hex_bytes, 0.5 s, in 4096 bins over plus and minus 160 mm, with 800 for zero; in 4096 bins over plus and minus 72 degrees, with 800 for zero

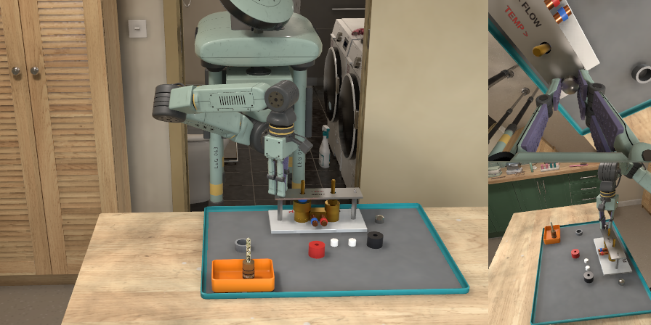R 91 766 1687, 0 100 0, -52 0 -85, 23. Base. Camera 879, 0 38 92, 100 0 0

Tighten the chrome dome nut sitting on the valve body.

7FA7FE8028037FFE52FFF800800800
